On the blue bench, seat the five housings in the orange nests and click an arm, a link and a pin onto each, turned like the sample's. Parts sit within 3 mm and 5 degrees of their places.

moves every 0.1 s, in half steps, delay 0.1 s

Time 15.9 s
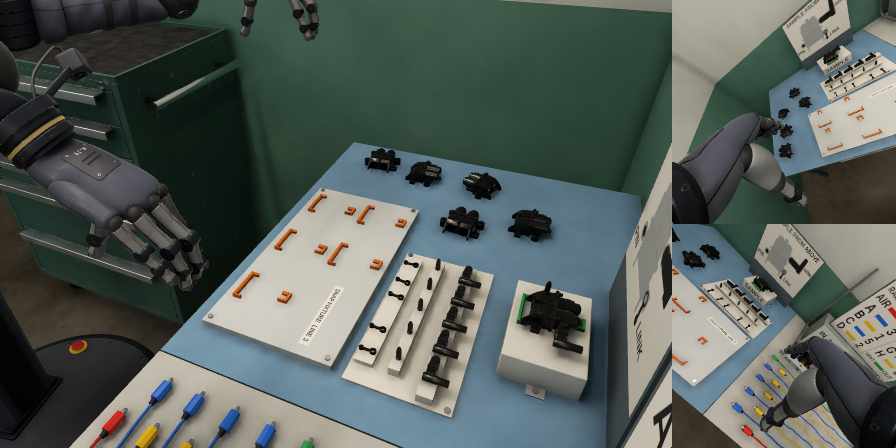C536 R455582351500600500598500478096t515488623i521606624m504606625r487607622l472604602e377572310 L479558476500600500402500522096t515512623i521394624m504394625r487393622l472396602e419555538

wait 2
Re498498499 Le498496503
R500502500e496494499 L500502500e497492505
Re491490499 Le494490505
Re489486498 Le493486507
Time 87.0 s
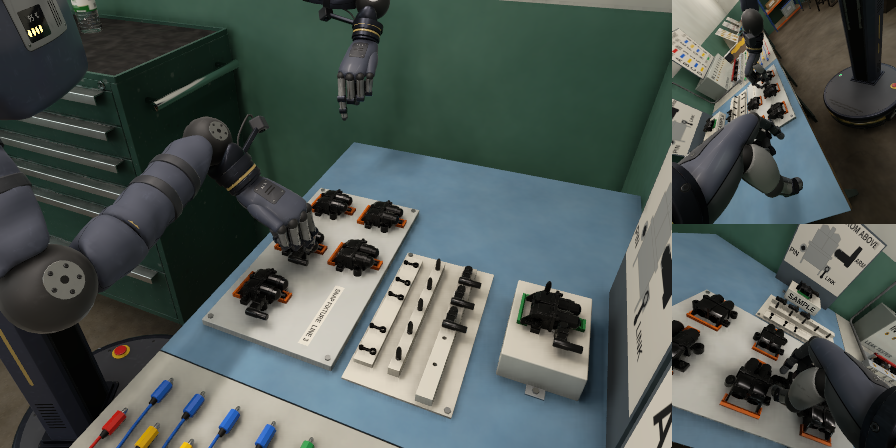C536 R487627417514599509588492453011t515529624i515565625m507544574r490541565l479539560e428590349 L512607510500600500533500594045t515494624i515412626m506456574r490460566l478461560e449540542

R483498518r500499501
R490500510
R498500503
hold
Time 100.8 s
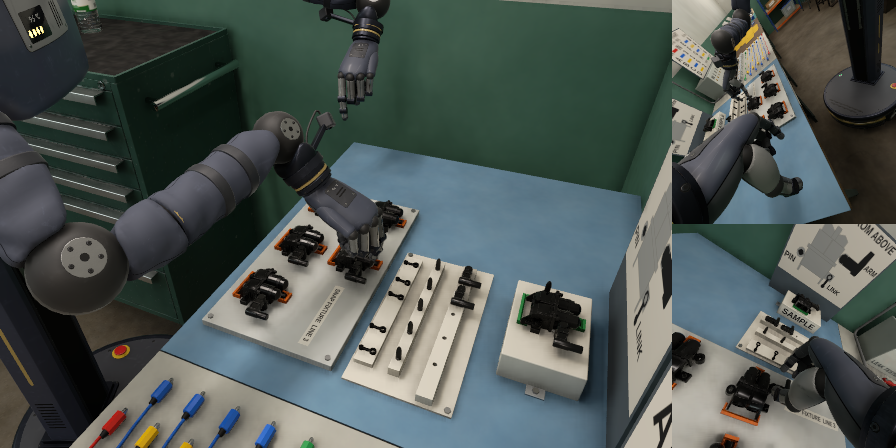C536 R519623404509599508588496453013t515529624i514569626m506543574r490540566l478539560e441580348 L512607510500600500533500594045t515494624i515412626m506456574r490460566l478461560e449540542

R606496451495500497500
R606500451495500497500
R602500453495500497500
R585504461495502497500
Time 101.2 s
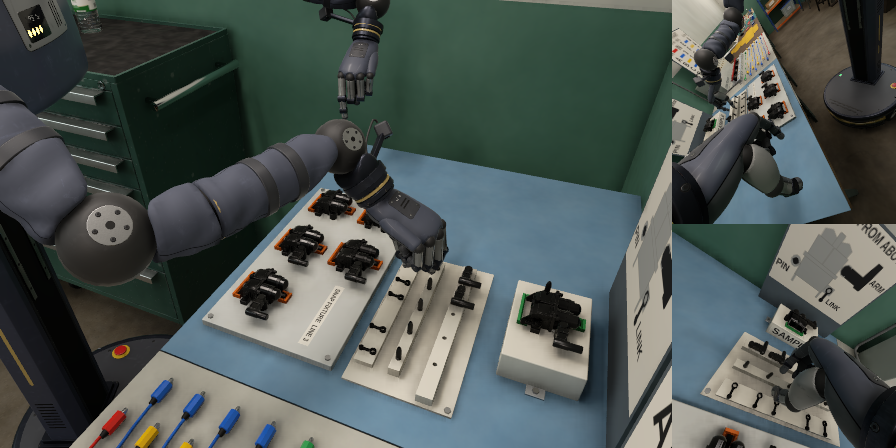C536 R541623393511599505588493453011t515529624i516566625m506543574r490540566l478539560e449574352 L512607510500600500533500594045t515494624i515412626m506456574r490460566l478461560e449540542

R561510471
R532510485
hold
hold
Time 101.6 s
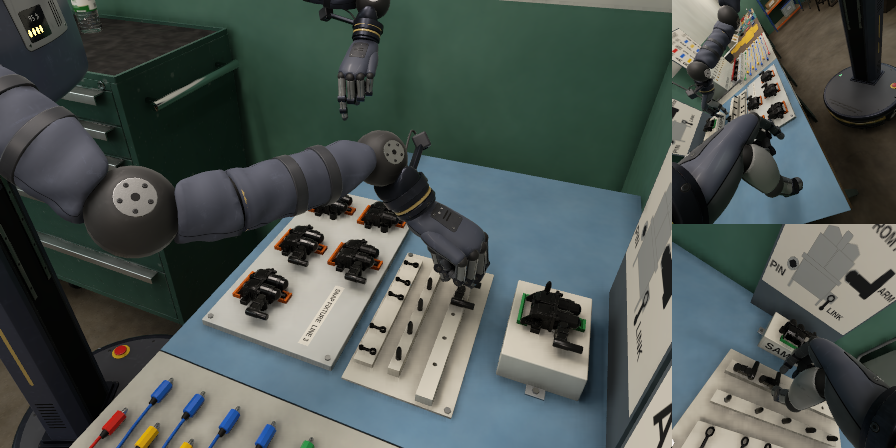C536 R549624390511599504587492452011t515529624i516566625m506543574r490540566l478539560e453571357 L512607510500600500533500594045t515494624i515412626m506456574r490460566l478461560e449540542

hold
R505512506
R512524511
R512530511500498500500
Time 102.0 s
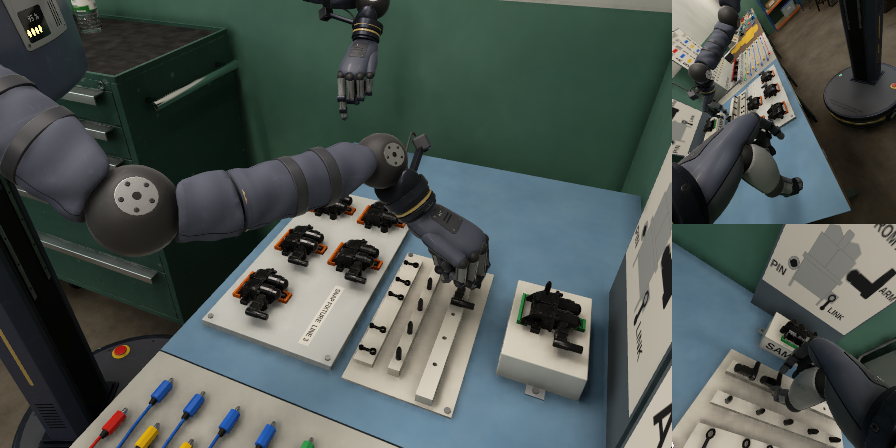C536 R551627391512599504587492452011t515529624i516566625m506543574r490540566l478539560e454572359 L512607510500600500533500594045t515494624i515412626m506456574r490460566l478461560e449540542

R507528507
R502522504e503498509
R500516500
R501508498
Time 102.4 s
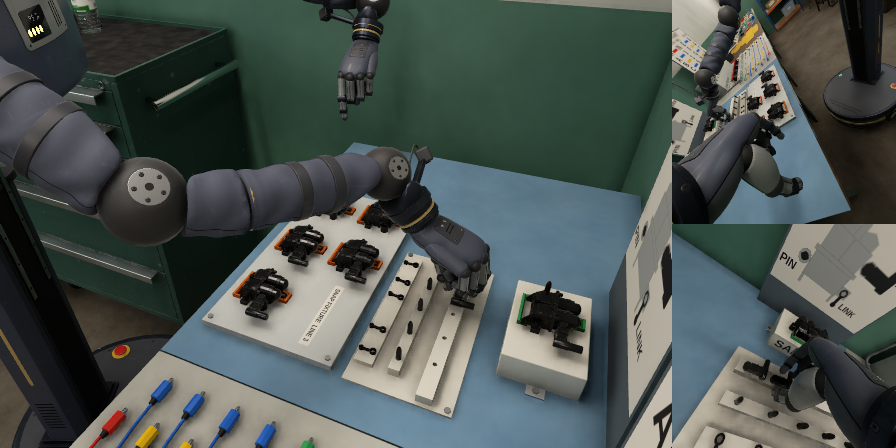C536 R552632391512599504588492453011t515529624i516566625m506543574r490540566l478539560e454572362 L512607510500600500533500594045t515494624i515412626m506456574r490460566l478461560e449540542

R500506500
hold
hold
Rt500503500i500496500
Rt500504500i500495500
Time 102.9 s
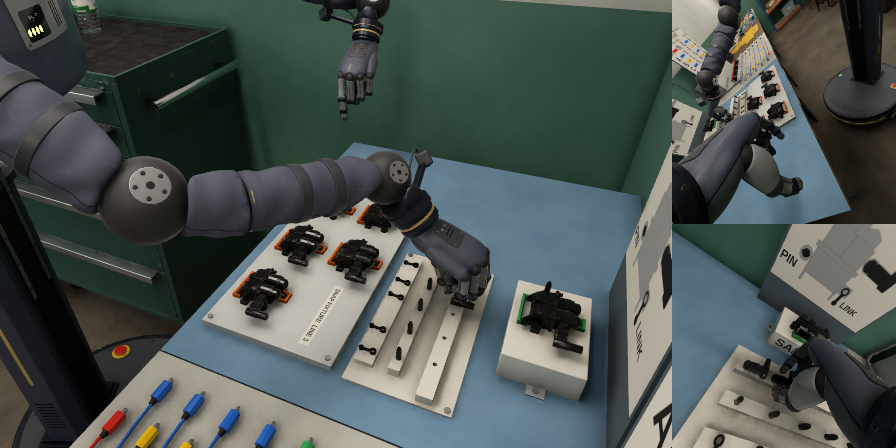C536 R552632392512599504588491453011t515529624i516566625m506543574r490540566l478539560e454572362 L512607510500600500533500594045t515494624i515412626m506456574r490460566l478461560e449540542

Rt500504500i500495500
Rt500504500i500495500
Rt500504500i501495500
Rt500504500i501494500
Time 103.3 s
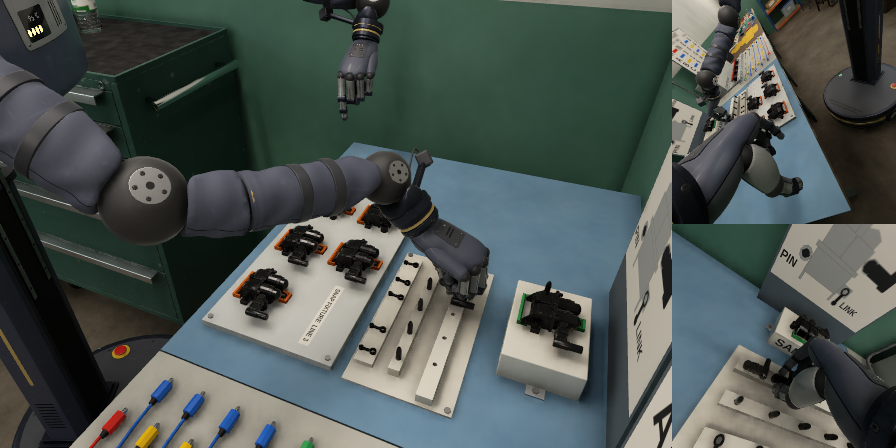C536 R552632392512599504588491453003t515533624i516560626m506543574r490540566l478539560e454572362 L512607510500600500533500594045t515494624i515412626m506456574r490460566l478461560e449540542

Rt500503499i500496499
Rt501507497i501492496m500500497r500501498l501500498
Rt501511496i502489495r500500497
Ri502490496m500500497r500500497l501500497
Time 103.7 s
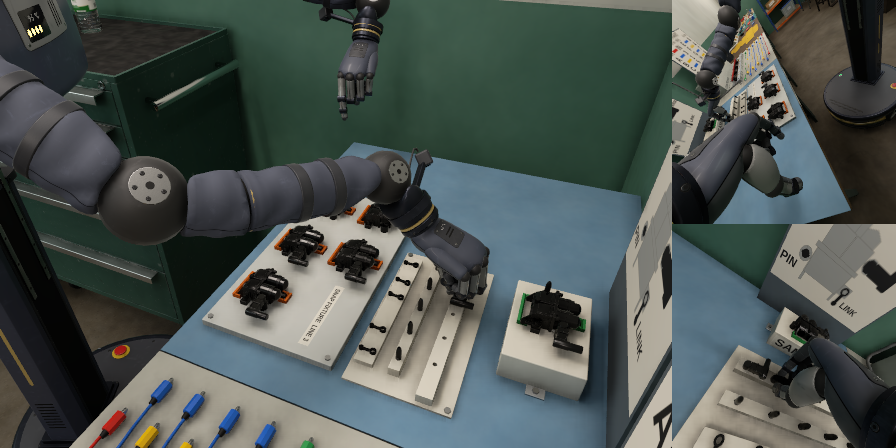C536 R552632391512599504588491453002t515534624i516557625m506544573r490540564l479539559e454572362 L512607510500600500533500594045t515494624i515412626m506456574r490460566l478461560e449540542

Rt501512497m500500497r500500497
Rm500500497r500500497l501500497
Rm500500497r500500497
R500498500
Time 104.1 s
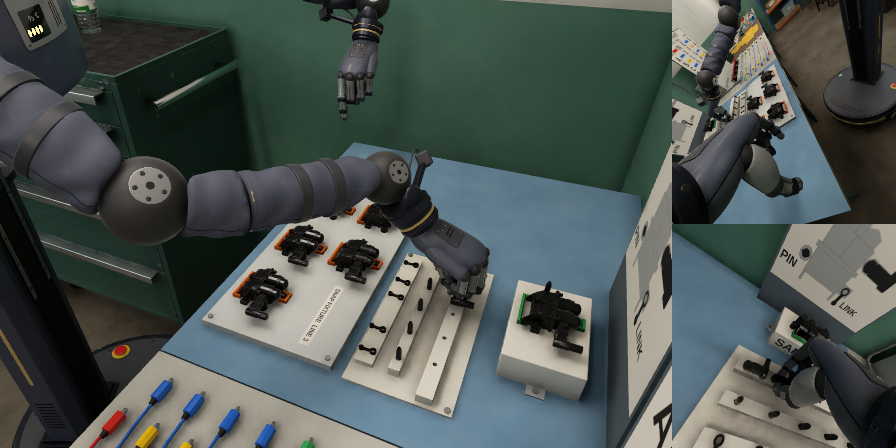C536 R552632391512599504588491453001t515535624i516558625m507544569r490540561l479539555e454572362 L512607510500600500533500594045t515494624i515412626m506456574r490460566l478461560e449540542

R500492500m500500497r500501497l500500498
R499480502
R493454507m500500497l500501498
R483434515
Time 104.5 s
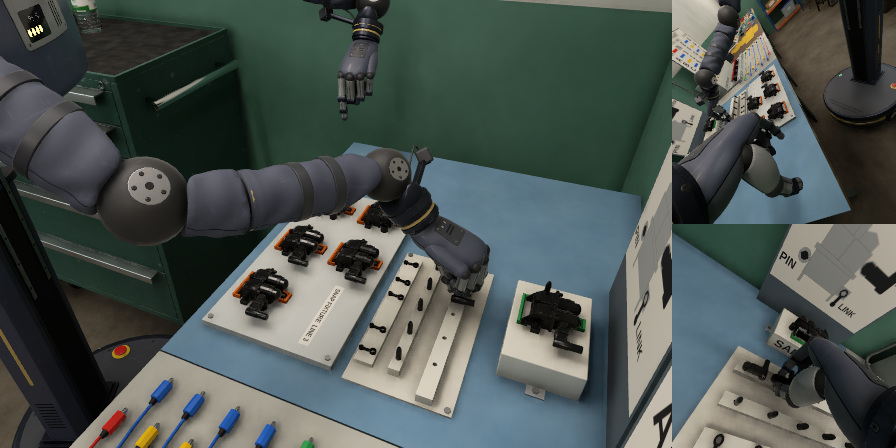C536 R551629392512599504588491453001t515535624i516558625m507544566r490541558l479539553e454571360 L512607510500600500533500594045t515494624i515412626m506456574r490460566l478461560e449540542

R461444539m500501497r499501499l500501499
R440470563502500501500
R429490575e483522503
R427498579502498501500r500501499l500501499e486522510
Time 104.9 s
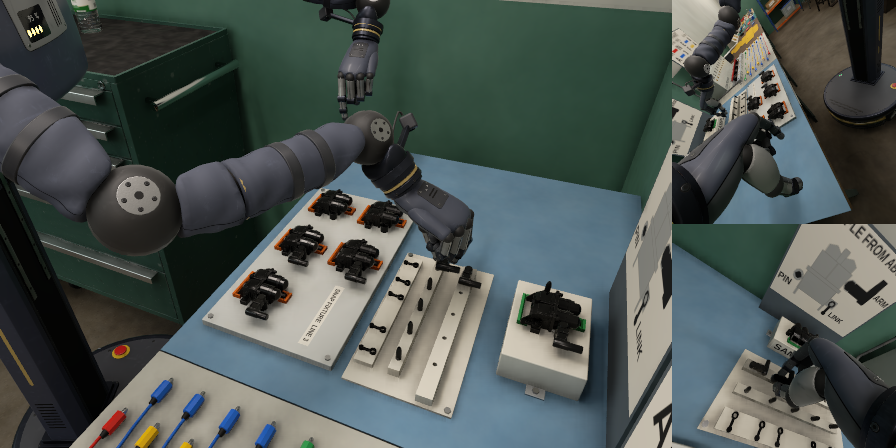C536 R542619402512599504588492453002t515535624i516558625m507545563r490541557l478541552e452574358 L512607510500600500533500594045t515494624i515412626m506456574r490460566l478461560e449540542

R426502580503498502500e486524517
R424502579e484524523
R426502578502500501500e485524529
R427502579503500499500e486522534
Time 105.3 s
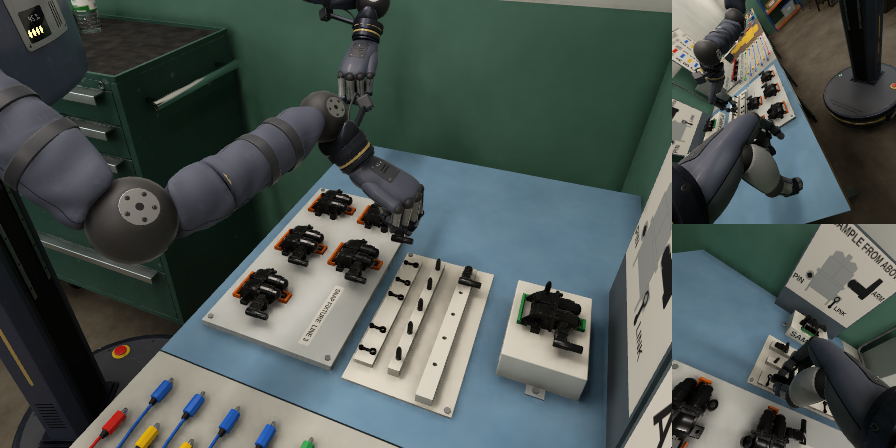C536 R524619420512599506588493453002t515535624i516558625m507545563r490542556l478542551e449579363 L512607510500600500533500594045t515494624i515412626m506456574r490460566l478461560e449540542

R427502579
R427500579503498502500
R427506576
R432514572
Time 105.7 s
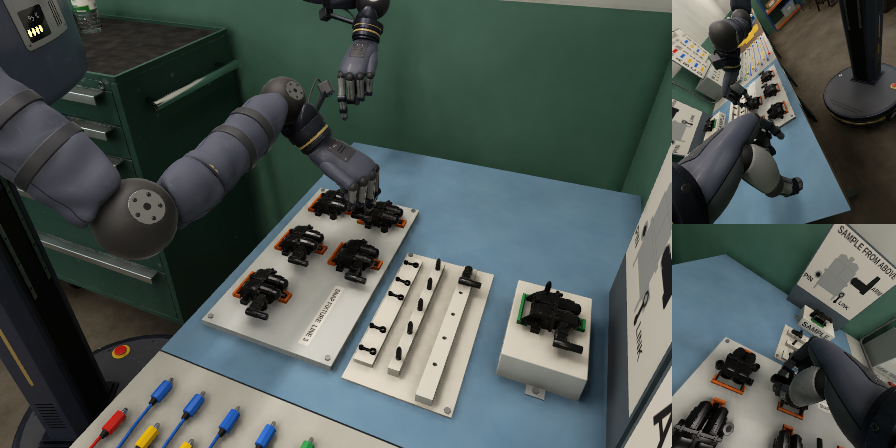C536 R509620437511599508589494454002t515535624i516558625m507545563r490542556l478542551e445584372 L512607510500600500533500594045t515494624i515412626m506456574r490460566l478461560e449540542

R450532553502500501500
R474544528
R489534509e492506504
hold
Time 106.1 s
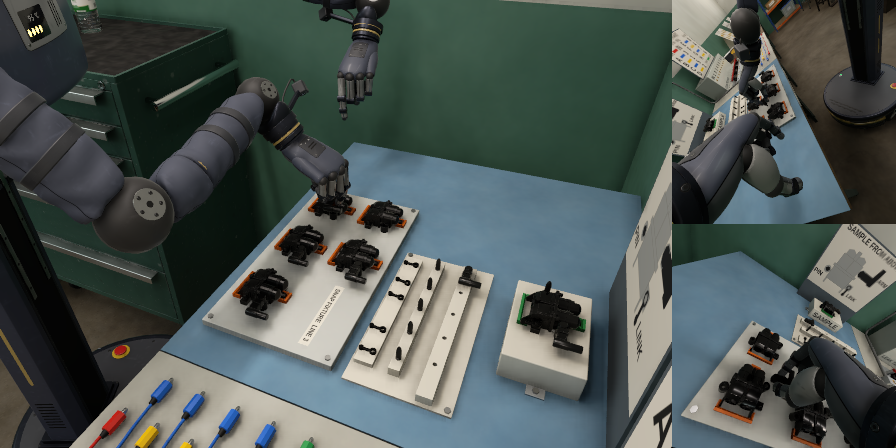C536 R501627445511599509589494454002t515535624i516558625m507545563r490542556l478542551e442587377 L512607510500600500533500594045t515494624i515412626m506456574r490460566l478461560e449540542

hold
hold
R500502500502502501500t502511496r500501500
R501504498502504501500
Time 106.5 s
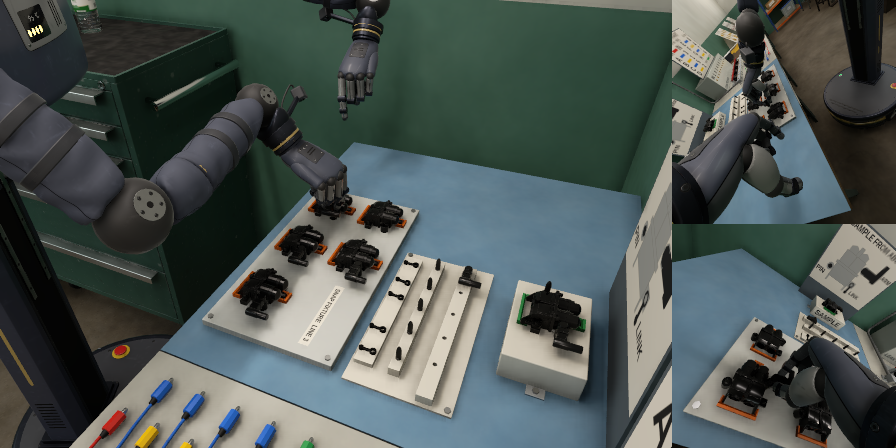C536 R501627445511599509588495453002t515535624i516558625m507545563r490542556l478542551e442587377 L512607510500600500533500594045t515494624i515412626m506456574r490460566l478461560e449540542

R498506499
R498504499
R500504500
R500506500
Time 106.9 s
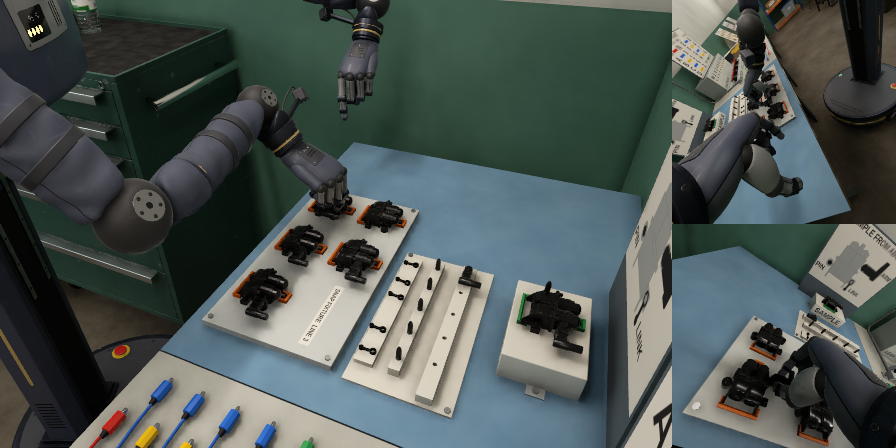C536 R501628445511599510588495452002t516535624i516558625m507545563r490543556l478542551e441587377 L512607510500600500533500594045t515494624i515412626m506456574r490460566l478461560e449540542

R500508500
R500510500
R500510500
R500510500
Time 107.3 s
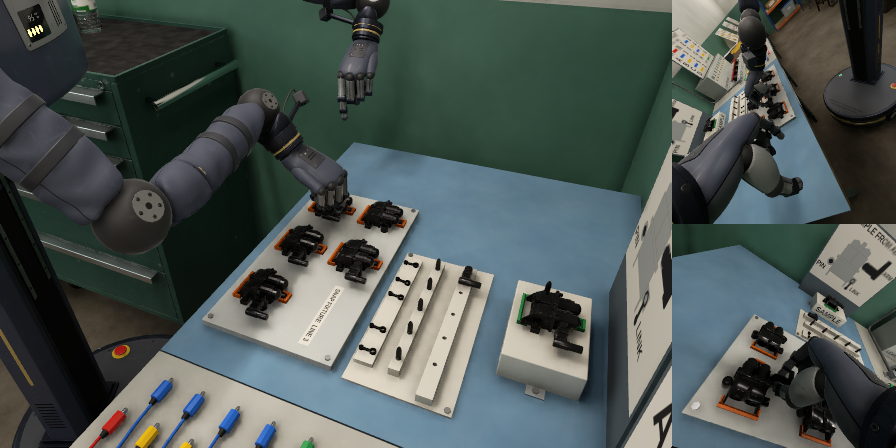C536 R501630445510599510588495452002t516535624i516558625m507545563r490543556l478542551e441588378 L512607510500600500533500594045t515494624i515412626m506456574r490460566l478461560e449540542

R500506500
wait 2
Rt501505499i501495499
Rt500499500i500499500
Rt500498500i500501500
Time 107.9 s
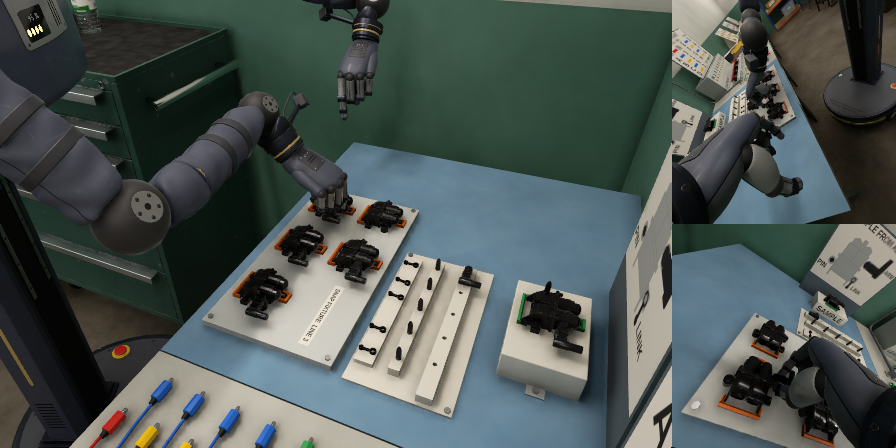C536 R501631445511599510588495452003t516534624i516559626m507545563r490543556l478542551e441588378 L512607510500600500533500594045t515494624i515412626m506456574r490460566l478461560e449540542

Rt500497500i500502500
Rt500497500i499504500
Rt500497500
Ri499503500m500500502r500499502l500499502
